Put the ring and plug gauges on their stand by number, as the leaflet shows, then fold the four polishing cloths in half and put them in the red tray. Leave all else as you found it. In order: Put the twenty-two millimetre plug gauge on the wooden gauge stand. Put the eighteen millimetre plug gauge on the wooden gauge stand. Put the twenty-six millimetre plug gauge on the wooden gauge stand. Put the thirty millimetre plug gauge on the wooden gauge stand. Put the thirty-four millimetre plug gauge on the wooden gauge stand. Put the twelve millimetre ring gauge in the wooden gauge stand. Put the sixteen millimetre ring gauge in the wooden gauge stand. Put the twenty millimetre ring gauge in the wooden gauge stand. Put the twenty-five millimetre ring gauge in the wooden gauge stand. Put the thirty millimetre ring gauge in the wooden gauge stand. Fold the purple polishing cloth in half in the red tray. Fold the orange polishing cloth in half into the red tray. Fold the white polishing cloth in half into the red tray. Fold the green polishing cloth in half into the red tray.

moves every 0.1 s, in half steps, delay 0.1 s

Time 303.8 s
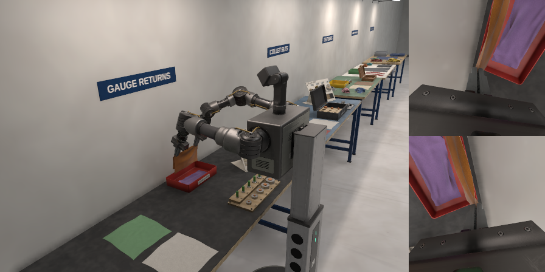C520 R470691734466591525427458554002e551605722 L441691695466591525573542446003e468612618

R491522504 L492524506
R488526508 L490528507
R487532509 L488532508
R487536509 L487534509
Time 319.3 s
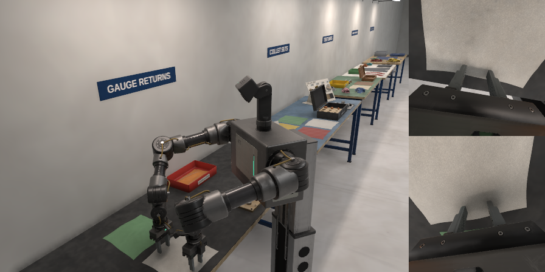C520 R435741535500600500441500419046e440632582 L475741505500600500560500580047e480639454

R500514500 L500512500
R501510502 L500510500
R501508502
hold
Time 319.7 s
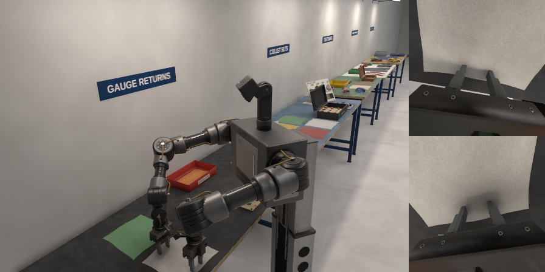C520 R435742535499600500441499420046e440634582 L475742506500600500560500580047e481640455

hold
R501508502499500498494 L500508500500498500493
hold
L500508500500500500500
R500508500
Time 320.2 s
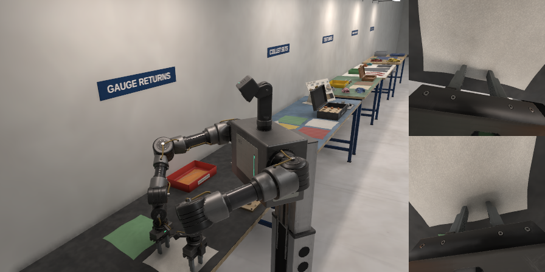C520 R435742535500600499441499420041e440634582 L475742506500600500559500581043e481640455

hold
hold
R500508500502500499497 L499508498500500500497
R500508500502500499497
hold
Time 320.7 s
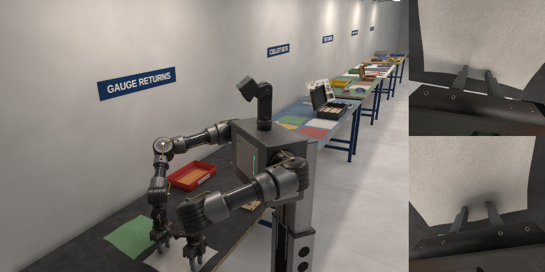C520 R435742535500600500441500420040e440634582 L475742506500600500559500581039e481640455

hold
hold
hold
R501508502500498500495 L499508498500500500496
hold
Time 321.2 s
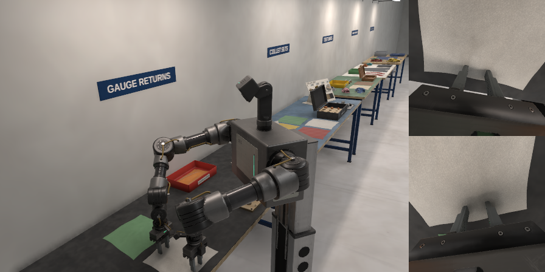C520 R435742535500600500441500420034e440634582 L475742506500600500559500581038e480640455

hold
hold
R500508500501500497497 L499508498500500500495
hold
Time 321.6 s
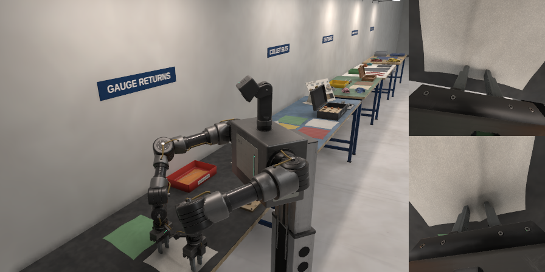C520 R435742535500600500441500419031e440634582 L475742506500600500559500581031e480640455

hold
R501508502500500500500
hold
hold
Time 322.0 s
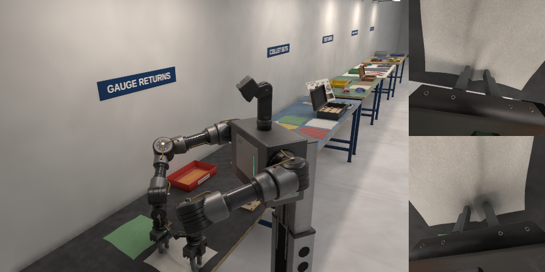C520 R435742535500600500441499419031e440634582 L475742506500600500559500581031e480640455

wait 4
R500506500502500499495 L499506498500500500495
R500504500 L499504498
R500504500500500500493 L499504498500500500493
R501504502500500500504
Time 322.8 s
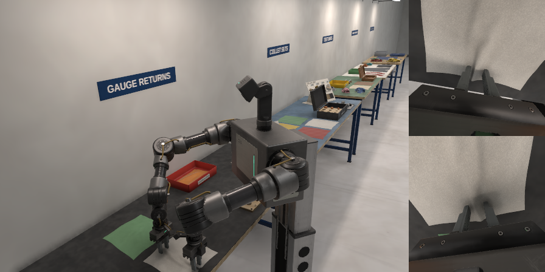C520 R435742535500600500441500419031e440634581 L475742506500600500559500581027e481640455

hold
R501504502499500498497
hold
hold
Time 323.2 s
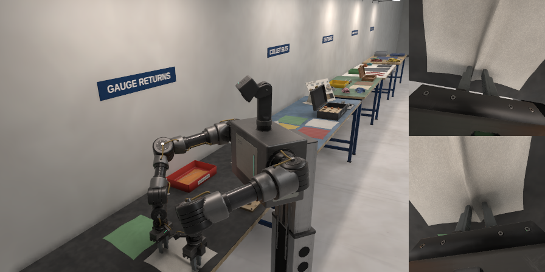C520 R435742534500600500441499419025e440634582 L475742506500600500559500581023e481640455

R500500500500500500500 L500500500
hold
hold
hold
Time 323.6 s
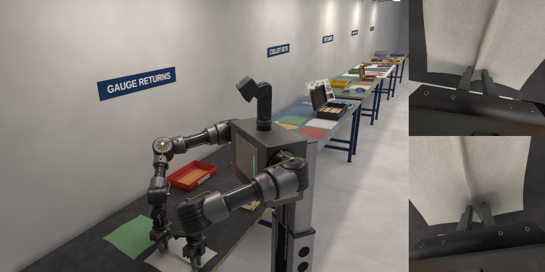C520 R435742534500600499441499419022e440634582 L475742506500600500559500581023e480640455

hold
R500502500500500500503
L500502500500500500497
R500504500 L500504500500500500509
R498506501502500499496 L500506500
hold
